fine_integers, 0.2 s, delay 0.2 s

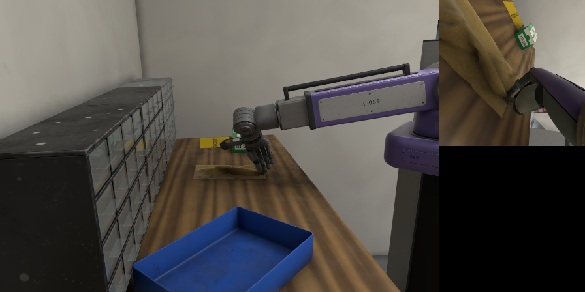R 211 -478 23, -22 26 -94, -77 -64 0, 0, tips 17 47 121, 21 62 122, 4 50 124, -12 49 119, -28 52 106. Camera 1093 163 423, -70 -66 -28, -68 73 -3
21086,-47802,2272,-26770,12604,4717,0,1695,4680,12088,2129,6160,12227,377,4955,12435,-1238,4925,11945,-2781,5211,10633

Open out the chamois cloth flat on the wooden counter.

21078,-47843,1868,-26767,12614,4710,0,1547,4432,12087,2079,6367,12278,378,5246,12331,-1288,5475,11995,-2831,5761,10783
